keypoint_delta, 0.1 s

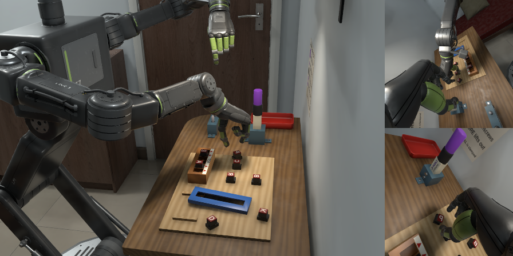R 95 552 1016, 0 100 0, 93 0 36, 20, tips 15 22 124, 15 71 125, 7 43 74, -10 40 65, -22 40 59. L 54 342 1163, 0 100 1, 3 -1 100, 20, tips 15 -22 124, 15 -71 125, 7 -43 74, -10 -40 66, -21 -39 60. Base. Camera 625, -2 44 90, 100 5 0

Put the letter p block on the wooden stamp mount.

R508508502506501499496500500t500500500i500500500m500499499r500500501l501499501 L500500500i500500500m500500500r500500499l499500499 B500500500
